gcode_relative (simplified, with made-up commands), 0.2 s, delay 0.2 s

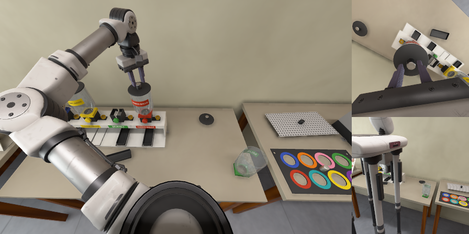R 757 173 390, 1 1 -100, -71 71 0, 35. Base. Head 1 49. Camera 248 1 730, 66 1 -75, 1 -100 0

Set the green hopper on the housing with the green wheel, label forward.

G91 G1 X-22.5 Y-35.5 Z-3.4 A0.0 B0.2 C0.4 S72.0
